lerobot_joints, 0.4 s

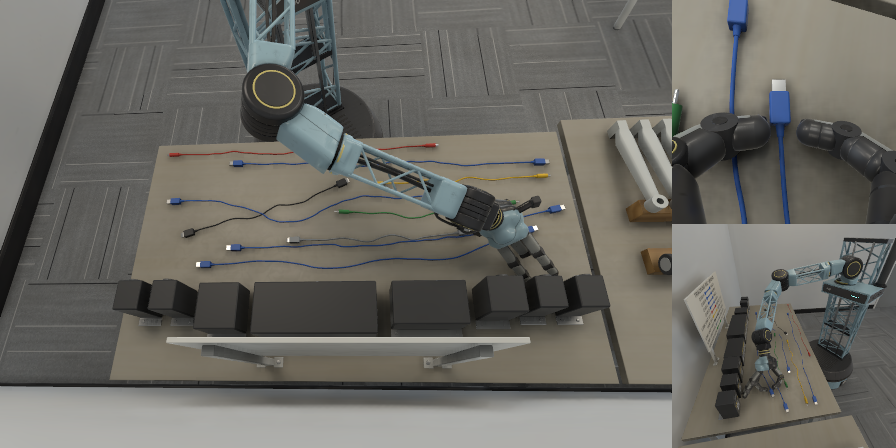R joints 37 97 70 78 -65 31 43, 910 161 10, 31 60 -73, 93 -37 9, 20, tips 0 -23 158, 30 124 157, 0 20 160, -30 125 156. Torso joints 569. Base. Camera 992 -383 976, -36 14 -92, 53 85 -7
{"j1.pos": 37.0, "j2.pos": 97.2, "j3.pos": 69.8, "j4.pos": 77.6, "j5.pos": -65.3, "j6.pos": 30.9, "j7.pos": 43.1, "grip.pos": 13, "thumb_x.pos": 0.0, "thumb_y.pos": -22.9, "thumb_z.pos": 157.7, "index_x.pos": 30.3, "index_y.pos": 124.4, "index_z.pos": 156.9, "middle_x.pos": 0.0, "middle_y.pos": 20.1, "middle_z.pos": 160.2, "ring_x.pos": -30.3, "ring_y.pos": 125.0, "ring_z.pos": 156.1, "t1.pos": 569.2, "forward.pos": 0.0, "left.pos": 0.0, "turn_left.pos": 0.0}

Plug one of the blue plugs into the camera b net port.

{"j1.pos": 36.8, "j2.pos": 97.2, "j3.pos": 69.5, "j4.pos": 77.3, "j5.pos": -65.3, "j6.pos": 30.8, "j7.pos": 43.0, "grip.pos": 12, "thumb_x.pos": 0.0, "thumb_y.pos": -21.4, "thumb_z.pos": 158.1, "index_x.pos": 30.3, "index_y.pos": 124.1, "index_z.pos": 157.5, "middle_x.pos": 0.0, "middle_y.pos": 18.3, "middle_z.pos": 160.2, "ring_x.pos": -30.3, "ring_y.pos": 124.2, "ring_z.pos": 157.4, "t1.pos": 568.9, "forward.pos": 0.0, "left.pos": 0.0, "turn_left.pos": 0.0}
